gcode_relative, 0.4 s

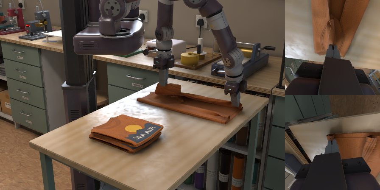R 549 -153 38, 18 29 -94, -49 -80 -35, 3. L 244 -50 86, -1 1 -100, -53 -85 0, 4. Base. Camera 271 -1527 578, -8 93 -35, 100 8 -1

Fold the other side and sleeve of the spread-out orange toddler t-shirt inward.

T1 G91 G1 X-2.2 Y-3.2 Z-2.2 A2.1 B-1.4 C-0.4 S0.0
T2 G91 G1 X-6.3 Y-9.9 Z-18.3 A0.0 B0.0 C0.0 S0.0
